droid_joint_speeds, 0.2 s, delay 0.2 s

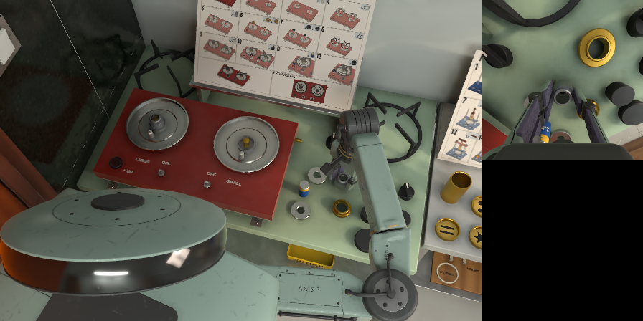R joints 80 93 -85 111 -85 94 -118, 646 -189 795, 0 0 -100, -50 -86 0, 36. Torso joints 571. Base. Camera 32 -237 1918, 43 24 -87, 41 -91 -5

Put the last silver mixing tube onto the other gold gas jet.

[-0.22, 0.15, 0.18, 0.19, 0.23, 0.07, 0.45, 1.00, 0.000, 0.000, 0.000, 0.00]
